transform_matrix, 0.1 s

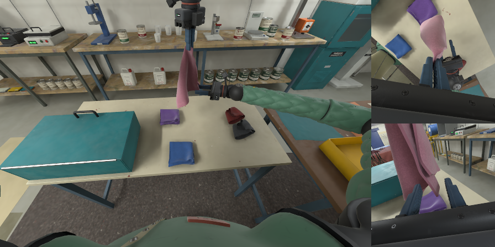R 750 -132 213, 35 93 -9, 94 -35 0, 44. L 729 -77 437, 0 0 -100, 62 -78 0, 4. Base. Head -5 48. Camera 136 -9 626, 66 -6 -75, -9 -100 0
right matrix: 0.028 0.936 0.350 0.750 0.085 -0.351 0.932 -0.132 0.996 0.003 -0.090 0.213; gripper: 0.044
left matrix: 0.783 0.622 0.002 0.729 0.622 -0.783 0.002 -0.077 0.003 0.000 -1.000 0.437; gripper: 0.004
base: 0.000 0.000 0.000
head: -0.086 0.838

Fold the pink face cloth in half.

right matrix: 0.028 0.936 0.351 0.757 0.085 -0.352 0.932 -0.126 0.996 0.004 -0.090 0.212
left matrix: 0.782 0.624 0.002 0.729 0.624 -0.782 0.002 -0.077 0.003 0.000 -1.000 0.437; gripper: 0.000
